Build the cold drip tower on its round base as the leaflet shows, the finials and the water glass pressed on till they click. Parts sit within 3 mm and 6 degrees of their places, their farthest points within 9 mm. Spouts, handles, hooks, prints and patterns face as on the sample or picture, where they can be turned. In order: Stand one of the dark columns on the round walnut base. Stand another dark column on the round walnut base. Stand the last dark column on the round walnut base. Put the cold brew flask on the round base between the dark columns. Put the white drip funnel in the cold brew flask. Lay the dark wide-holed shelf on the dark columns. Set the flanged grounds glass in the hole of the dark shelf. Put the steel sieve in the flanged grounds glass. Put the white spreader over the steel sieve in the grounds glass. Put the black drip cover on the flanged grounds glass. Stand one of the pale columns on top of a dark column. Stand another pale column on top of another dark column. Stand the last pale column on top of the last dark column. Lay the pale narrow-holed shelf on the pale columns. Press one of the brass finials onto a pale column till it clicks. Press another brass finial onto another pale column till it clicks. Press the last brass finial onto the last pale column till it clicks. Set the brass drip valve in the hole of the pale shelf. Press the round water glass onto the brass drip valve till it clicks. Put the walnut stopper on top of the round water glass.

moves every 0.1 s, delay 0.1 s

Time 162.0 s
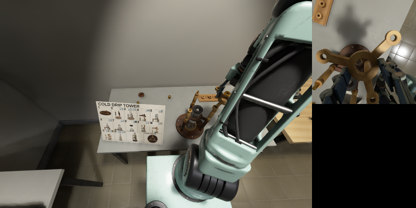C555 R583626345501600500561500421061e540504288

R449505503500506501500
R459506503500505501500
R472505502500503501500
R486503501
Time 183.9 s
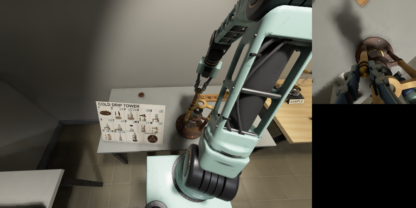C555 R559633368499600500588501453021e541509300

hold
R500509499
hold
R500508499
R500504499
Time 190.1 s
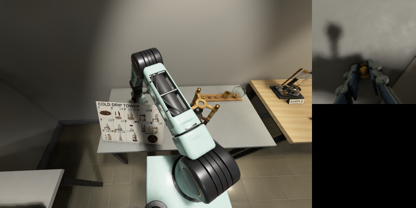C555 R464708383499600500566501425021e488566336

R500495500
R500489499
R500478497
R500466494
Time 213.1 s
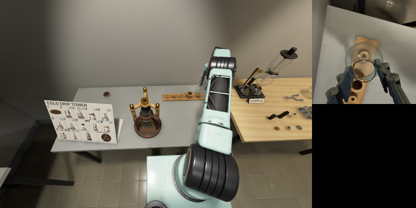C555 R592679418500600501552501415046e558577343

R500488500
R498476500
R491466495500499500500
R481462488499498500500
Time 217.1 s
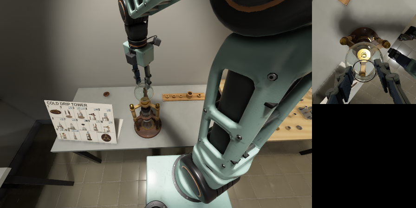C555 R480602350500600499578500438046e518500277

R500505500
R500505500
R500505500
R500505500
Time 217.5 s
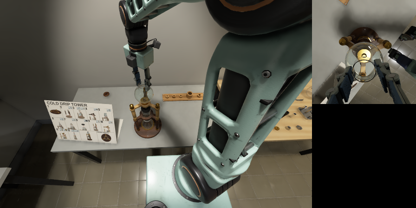C555 R480605350500600499578500438046e518501278

R500505500
R500505500
R501507500
R501509500
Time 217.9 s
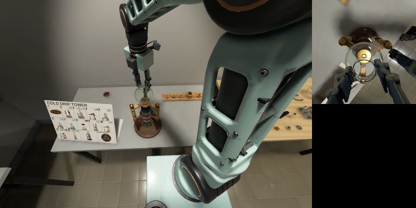C555 R480606350500600500578500438046e518501279

R501512499
R501514499
R501515499
hold
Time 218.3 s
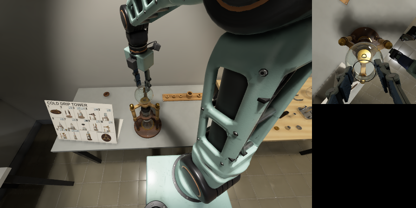C555 R480607350499600500578501437046e518501279

hold
hold
R502507499
R502502498499499499513
R502501498
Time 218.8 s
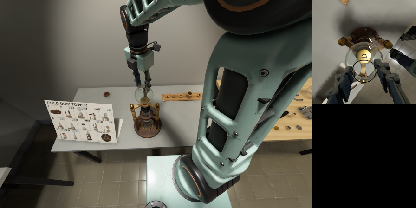C555 R480607350499600500578501437046e518501279

hold
R500500500500500500500
R500498500
R500490500
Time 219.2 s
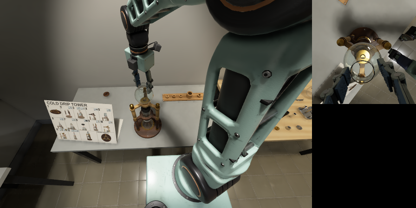C555 R480607349500600500578500438059e518501278

R500481500500500500476
R500476500
R500476500
R500485500
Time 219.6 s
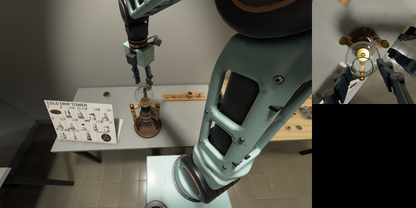C555 R480600349499600500578500438053e519500276

hold
hold
hold
hold
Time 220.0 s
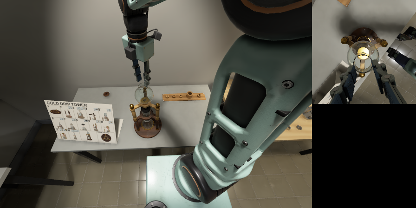C555 R480596349500600500578500438035e520500274

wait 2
B500502500
B501506500
B501509500
B501512500
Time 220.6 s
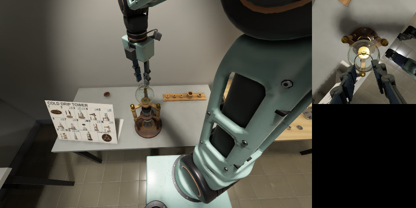C555 R480596349499600500578500438035e520500275

B501515500
B502518500
B502520500
B502523500
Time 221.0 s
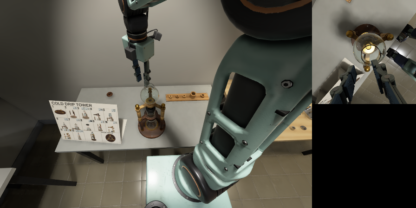C555 R480596349499600500578500438035e521500274

B502525500
B502528500
B503530500
B503531500
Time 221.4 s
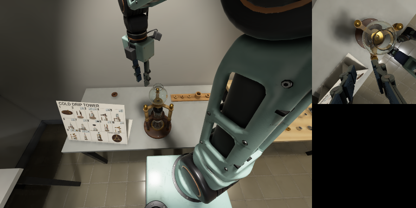C555 R480596349499600500578500438035e521500274

B503533500
B503535500
B503536500
B503537500
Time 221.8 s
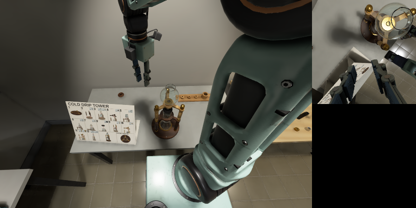C555 R480596349499600500578500438035e522500274

B504537500
B504538500
B503538500
B503538500
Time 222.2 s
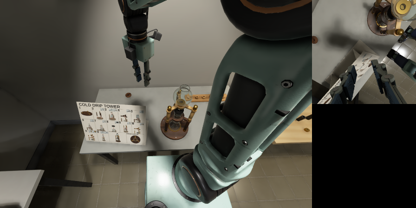C555 R480596349500600500578500438035e522500274

B504538500
B504538500
B503538500
B503538500
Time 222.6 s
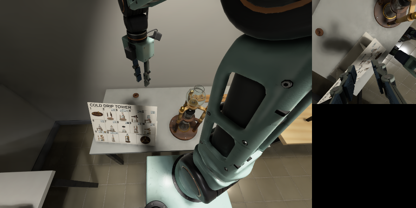C555 R480596349500600500578500438035e522500274

B503536500
B503534500
B503533500
B503531500
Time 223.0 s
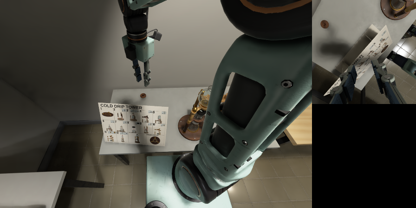C555 R480596349500600500578500438035e522500274

B503529500
B503527500
B502524500
B502522500
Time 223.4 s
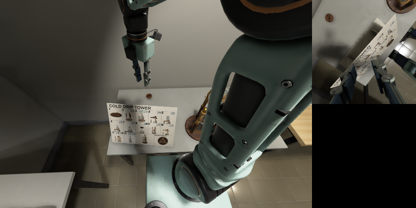C555 R480596349500600500578500438035e521500274

B502520500
B501517500
B501515500
B501512500
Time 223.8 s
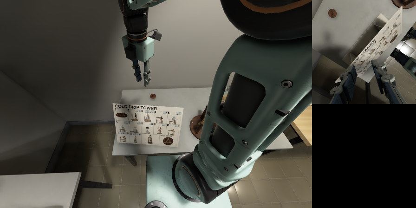C555 R480596349500600500578500438035e521500274

B501508500
B501505500
hold
hold
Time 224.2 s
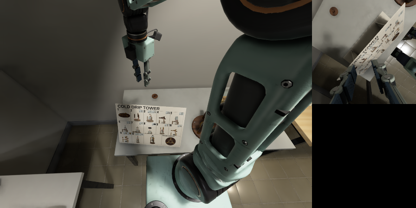C555 R480596349500600500578500438035e520500275

hold
R501508505
R502517512
R504528520
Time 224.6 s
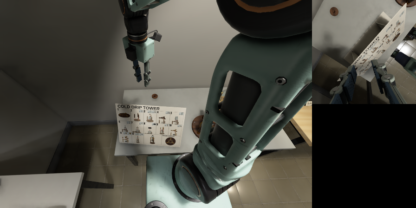C555 R480599351500600500578500438035e519500276

R504536525
R505540528
R505542530
R505542530
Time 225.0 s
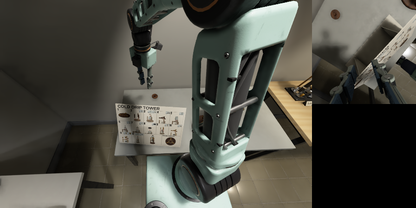C555 R483615362500600499578500438035e515504288

R505541529
R505541529
R505541528
R505542529
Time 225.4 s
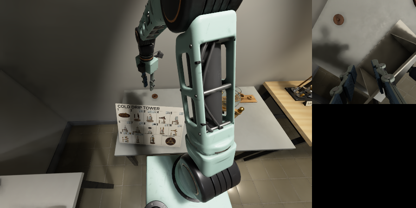C555 R485634375500600499578500437035e510513304

R505541529
R506542530
R505542530
R505542530
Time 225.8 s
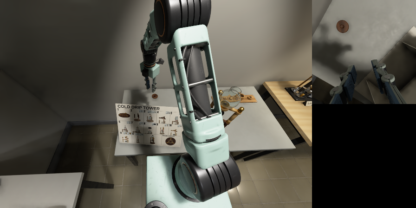C555 R488652387500600499578500437035e508525320

R505541529
R505540528
R505541529
R505542529
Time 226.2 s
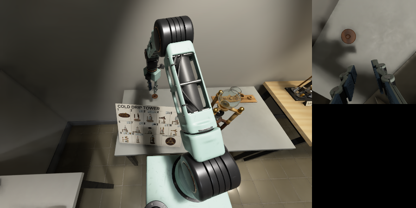C555 R490671400500600499578500437035e507542333

R505541529
R505540529
R504538527
R503531522501501501500
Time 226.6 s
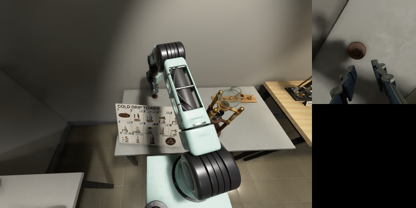C555 R492689413500600499578499437035e508564343

R502520515
R501509508
hold
hold
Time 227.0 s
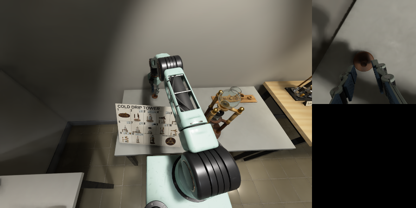C555 R493697418499600499577500437035e509579346

hold
hold
R499500500
R498500500
hold
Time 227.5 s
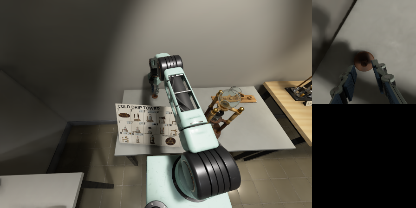C555 R493697418499600500577501437035e509578346

hold
hold
R501510500501500499500
R502520500
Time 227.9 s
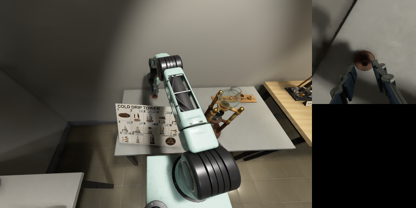C555 R493697418499600500577501437035e509579346

R501522500
R501517501
R501509500
hold
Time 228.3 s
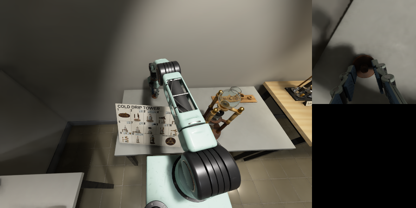C555 R493706418500600500577500437035e508585346

hold
R500500500500499500471
hold
hold
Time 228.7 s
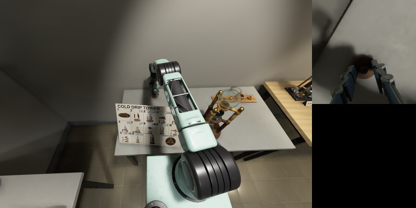C555 R494706418500600501578501437030e508586346

hold
hold
hold
R499499500
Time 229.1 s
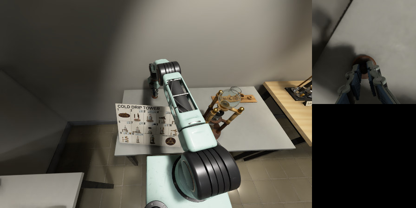C555 R494706418500600501578500437014e508586346

R500495500
R502490499
R509480493
R517471486
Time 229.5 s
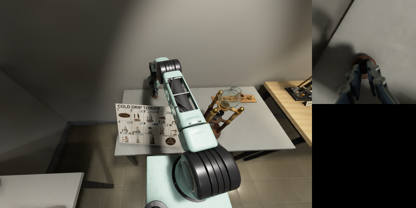C555 R494703417500600501578501437014e508583346

R524463482
R528461478
R530459477
R529460477
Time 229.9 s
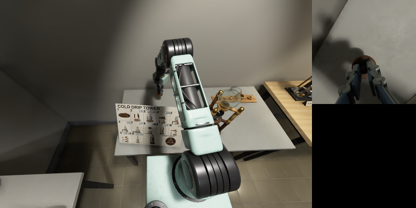C555 R505686409500600502578501437014e513561343

R529460478
R529461478
R529460477
R529461477
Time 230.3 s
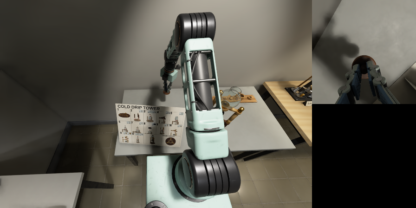C555 R518668399500600502578501437014e521540334

R528461478
R529460478
R530459477
R529461477
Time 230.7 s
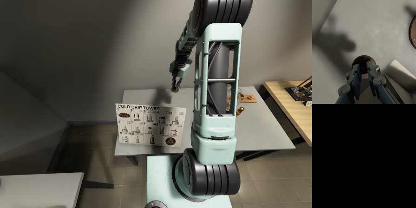C555 R530651389500600502578501437014e528525323

R529461478
R529460478
R529460478
R530460478
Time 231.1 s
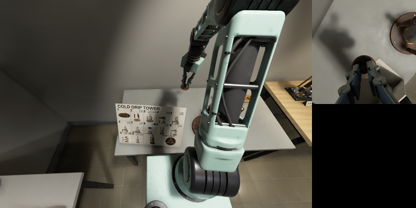C555 R543633379500600502578501438014e533513308

R529461478
R528460478
R529460478
R529461478
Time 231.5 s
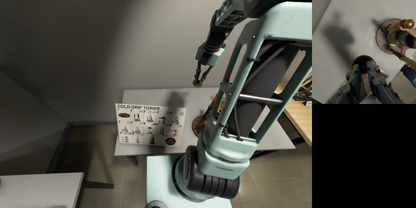C555 R556615369500600501578501438014e535506294

R528461478
R529462478
R533468475
R536477472
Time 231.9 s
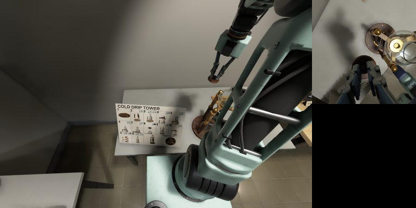C555 R569598359500600502578501438014e536501282

R539491470
R538502471
R531506476
R521504484
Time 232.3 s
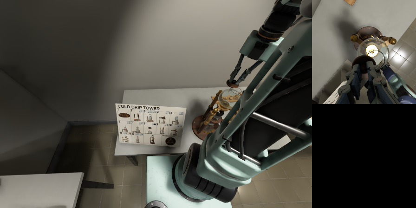C555 R586595346500600501578501438014e537500276

R510502492
hold
hold
R500500500
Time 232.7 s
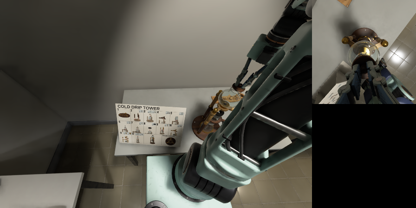C555 R590596343500600501578500438014e538500275

R500501500
R500506500
R500510501
R500511501
R500510500
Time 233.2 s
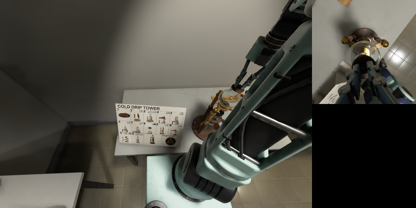C555 R590598343500600501578500438014e539500276

R500506500
hold
hold
hold
R500501500500500500513
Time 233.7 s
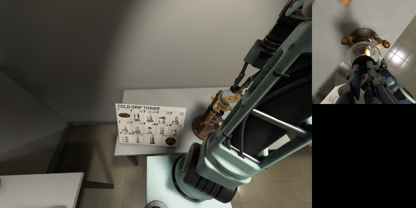C555 R590600343500600501578500438014e539500277

hold
hold
hold
R500494499
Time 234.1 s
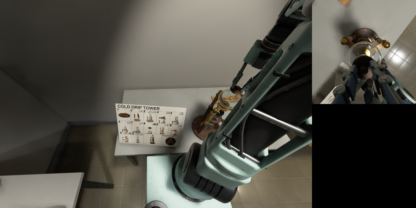C555 R590601343500600501578500438027e539500277

R500484500
R508476496
R522473489
R535474483500500500533
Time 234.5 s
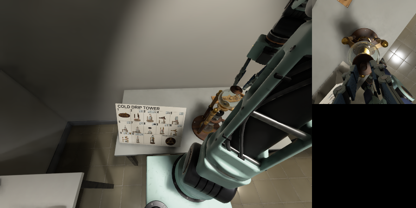C555 R591595343500600501578500438027e538500275

R542479480
R539485482
R531490486
R519493491
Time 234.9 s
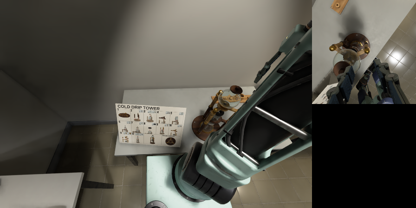C555 R607585335500600501578501438052e542501276

R507497496
hold
hold
hold
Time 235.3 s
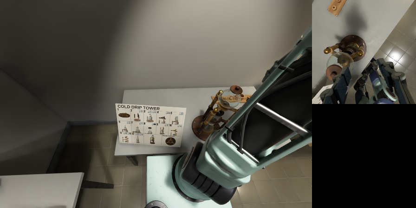C555 R612583332500600501578500438060e544501277

hold
hold
hold
hold
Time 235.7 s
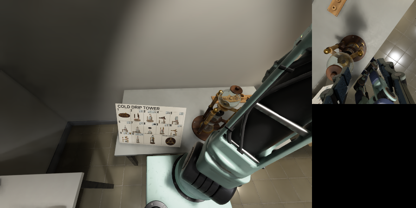C555 R612583332501600501578500438060e544501277

hold
hold
hold
hold
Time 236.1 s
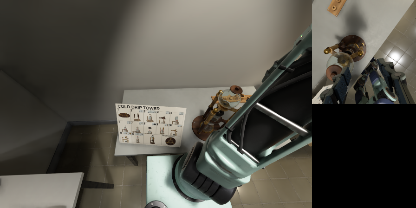C555 R612583332501600501578500438060e544501277

done
